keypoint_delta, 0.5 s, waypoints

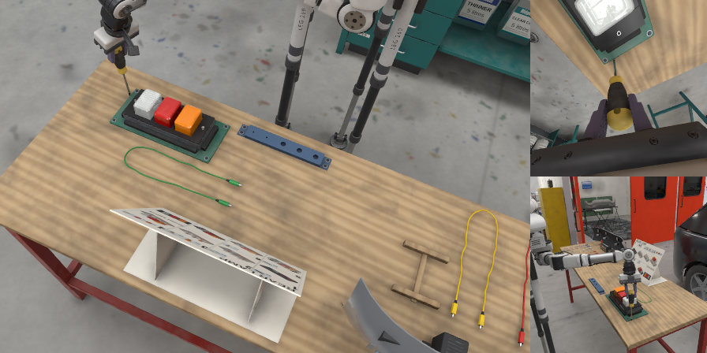R -340 935 938, -21 96 18, -65 0 -76, 32. Base. Camera 1106, 7 86 51, 100 -8 0

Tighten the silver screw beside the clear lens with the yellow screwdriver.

R471499524552510452558510458
